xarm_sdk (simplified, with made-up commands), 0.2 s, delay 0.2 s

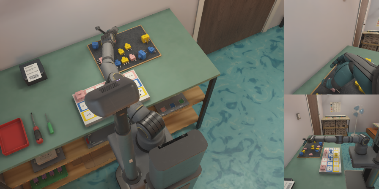R 781 -86 101, 68 20 -70, 28 -96 0, 26, tips 12 12 104, 13 66 105, 5 36 62. Base. Camera -443 252 1415, 48 -21 -85, -44 -90 -3
arm.set_servo_cartesian([781.4, -86.4, 100.6, -179.8, -45.2, 16.4])
arm.set_gripper_position(278)
arm.move_thumb(12.4, 12.3, 104.3)
arm.move_index(12.6, 66.1, 105.2)
arm.move_middle(5.2, 36.4, 62.3)
base.move(0.0, 0.0, 0.0)

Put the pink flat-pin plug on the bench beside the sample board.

arm.set_servo_cartesian([780.6, -85.0, 101.5, -180.0, -45.3, 16.5])
arm.set_gripper_position(279)
arm.move_thumb(12.5, 12.3, 104.3)
arm.move_index(12.7, 65.6, 105.1)
arm.move_middle(5.3, 36.9, 61.7)
base.move(12.3, -17.4, 0.0)
